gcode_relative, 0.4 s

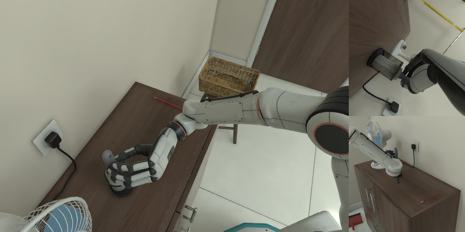R 490 489 138, 26 96 -12, -97 25 -9, 16, tips 22 47 176, 30 85 178, 6 84 178, -17 84 173, -39 82 155. Camera 149 459 797, 56 -24 -80, -35 -93 3

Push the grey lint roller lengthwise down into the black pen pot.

G91 G1 X-0.5 Y-0.4 Z-6.8 A0.0 B0.0 C0.0 S1.4
M100 (thumb) -0.7 -6.2 3.1
M100 (index) 0.7 3.0 1.2
M100 (middle) -0.8 1.9 0.5
M100 (ring) -0.5 1.1 0.4
